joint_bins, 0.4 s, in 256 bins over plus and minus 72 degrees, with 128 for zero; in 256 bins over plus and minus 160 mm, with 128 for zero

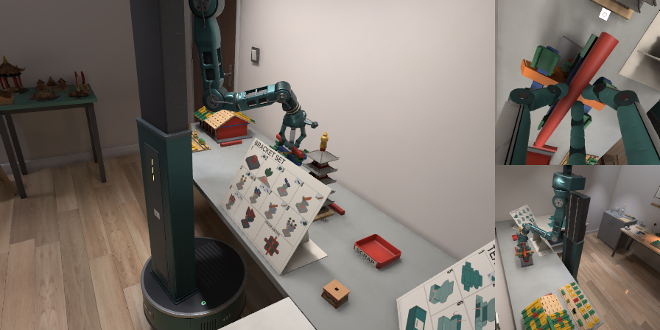R joints 53 0 109 23 -76 148, 327 -251 196, 1 3 -100, -94 33 0, 18, tips 0 -23 152, 13 7 150, -13 7 149. Torso joints 833. Base. Camera -648 -1053 729, 60 66 -45, 75 -66 5

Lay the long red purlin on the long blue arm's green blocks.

128 128 125 128 131 127 6 128 128 128 128 128 128 128 128 128 128 128 128 128
